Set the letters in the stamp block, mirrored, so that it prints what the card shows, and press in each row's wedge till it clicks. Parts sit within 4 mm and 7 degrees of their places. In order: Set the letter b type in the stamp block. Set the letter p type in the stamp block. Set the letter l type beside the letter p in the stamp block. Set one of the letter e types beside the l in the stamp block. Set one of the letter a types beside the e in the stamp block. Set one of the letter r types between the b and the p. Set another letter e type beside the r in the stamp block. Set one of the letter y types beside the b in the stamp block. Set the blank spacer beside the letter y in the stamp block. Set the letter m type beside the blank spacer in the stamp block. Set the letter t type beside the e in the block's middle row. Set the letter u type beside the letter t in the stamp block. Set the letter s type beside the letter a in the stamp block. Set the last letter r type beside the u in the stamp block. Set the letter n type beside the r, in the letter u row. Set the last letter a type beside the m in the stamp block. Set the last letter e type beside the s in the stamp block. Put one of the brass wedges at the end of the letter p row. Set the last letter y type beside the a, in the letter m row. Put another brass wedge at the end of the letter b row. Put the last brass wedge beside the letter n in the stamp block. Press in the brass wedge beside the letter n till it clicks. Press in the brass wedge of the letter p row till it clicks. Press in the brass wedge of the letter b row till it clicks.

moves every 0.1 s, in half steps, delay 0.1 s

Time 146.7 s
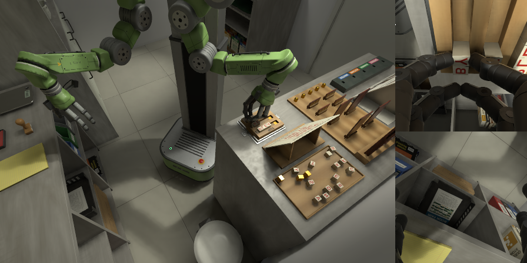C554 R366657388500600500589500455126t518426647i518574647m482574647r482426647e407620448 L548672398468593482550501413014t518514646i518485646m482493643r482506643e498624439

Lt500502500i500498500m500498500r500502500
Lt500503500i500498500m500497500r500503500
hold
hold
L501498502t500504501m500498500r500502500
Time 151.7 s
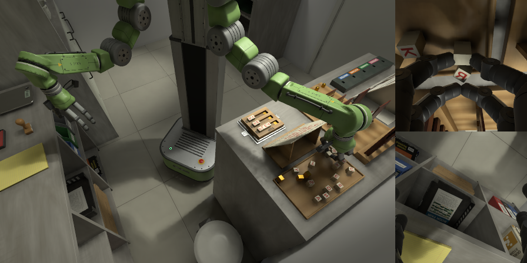C554 R367657388500600500589500455126t518426647i518574647m482574647r482426647e407621448 L623677357533594513463500593013t518515646i518486646m482495643r482506642e547615402

L503446497503502503500
L507424490507506506500
L511408486511516515500
L511398486513528523500t500485493i500521490m500512494r500488494
L503392503508544527500t500486494i500520491m500511495r500489495
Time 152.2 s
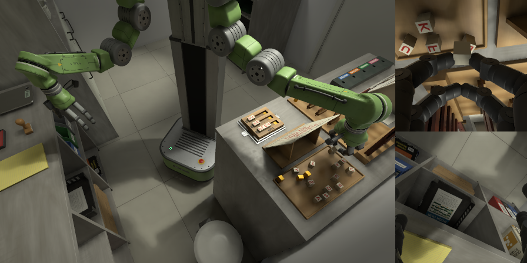C554 R367657388500600500589500455126t518426647i518574647m482574647r482426647e407621448 L624662355529594516469494595012t518514646i518486646m482495643r482506642e551607398

L490394526502554530500i500519492m500510495
L473406547493562529500t500487494r500490495
L459422560486568528500t500487495m500510496r500490496
L449448567484572523500i500518492m500509496r500491496
L441474568480572518500t500488495i500518493
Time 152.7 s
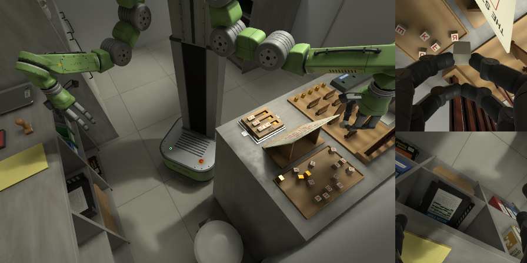C554 R367657388500600500589500455126t518426647i518574647m482574647r482426647e407621448 L620636361511599504522494597012t518514646i518486646m482495643r482506643e554595403

L432508568478572514500i500516493m500508496r500492496
L424532565478576510500t500489495i500515494m500506497r500494497
L419548559480576509500t500490496i500514495m500505498r500495498
L415554556483574510500t500491496e439542545
L413558550484572509500i500513495m500505498r500495498e439540539
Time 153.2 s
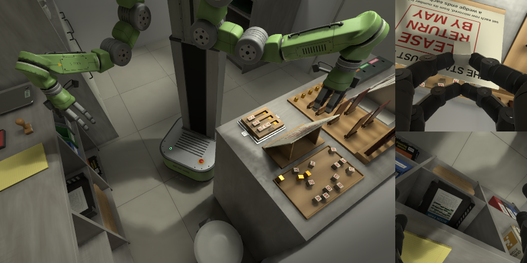C554 R367657388500600500589500455126t518426647i518574647m482574647r482426647e407621448 L601638378495598482579514560013t518515646i518486646m482494643r482506643e539603421

L411560547485572507500m500504498r500496498
L409558546486572502500
L407556542487572499500t500491497
L408552539486576498500r500495498e427514528
L412546538487580499500i500514495m500505498e433502526
